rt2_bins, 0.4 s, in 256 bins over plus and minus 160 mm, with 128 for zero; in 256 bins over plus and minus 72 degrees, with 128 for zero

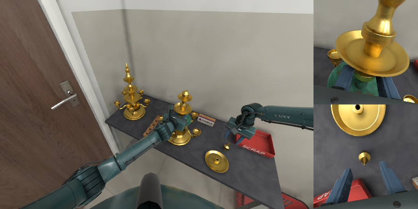R 461 -425 102, -1 1 -100, 70 71 0, 50. L 575 -163 190, 77 -57 -28, -60 -80 0, 36. Base. Camera 116 -4 662, 76 -3 -65, -4 -100 0

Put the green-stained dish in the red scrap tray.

0 139 165 145 151 118 122 140 128 128 188 128 128 128 194 128 128 128
